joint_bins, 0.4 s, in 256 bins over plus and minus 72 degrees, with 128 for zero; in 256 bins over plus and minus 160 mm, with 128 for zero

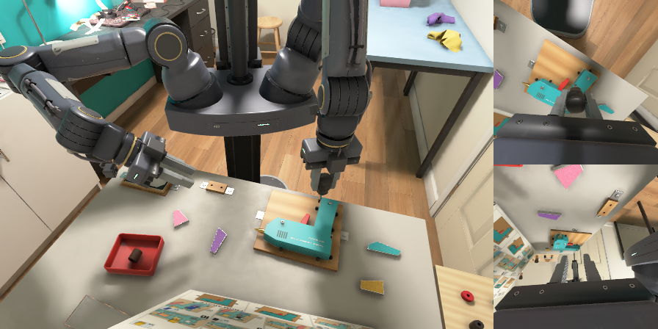R joints 68 72 79 111 -48 56 -63, 412 -133 163, 0 78 -62, -100 0 0, 30. L joints -33 40 -35 112 2 34 8, 430 171 132, 2 1 -100, -9 100 1, 31. Torso joints 557. Base. Camera 850 -16 616, -72 2 -70, 6 100 -2

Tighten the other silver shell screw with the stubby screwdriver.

128 128 128 128 128 128 128 69 107 143 106 121 159 139 197 0 128 128 128 128
